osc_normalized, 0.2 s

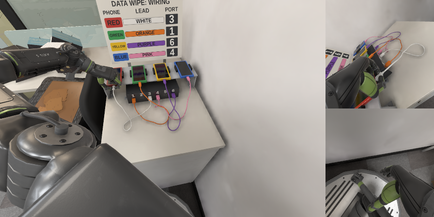R 43 -219 411, 13 57 -81, 9 -82 -57, 96, tips 15 -12 123, 21 106 124, 4 106 125, -13 107 122, -28 104 102. L 341 544 984, 13 -5 -99, -64 76 -12, 0, tips 22 -37 105, 19 -58 108, 7 -45 62, -10 -43 56, -22 -42 51. Base. Head 37 50. Camera 81 48 1434, 52 38 -77, 60 -80 0

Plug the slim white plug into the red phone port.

[0.000, 0.000, 0.000, 0.000, 0.000, 0.000, -1.00, 0.000, 0.000, 0.000, 0.000, 0.000, 0.000, 0.000, 0.000, 0.000, 0.000, 0.000, 0.000, 0.000, 0.000, 0.000, 0.008, -0.003, -0.002, 0.000, 0.000, 0.000, 0.99, 0.000, 0.000, 0.000, 0.000, 0.000, 0.000, 0.000, 0.000, 0.000, 0.000, 0.000, 0.000, 0.000, 0.000, 0.000, 0.000, 0.000, 0.000, 0.000, 0.000]
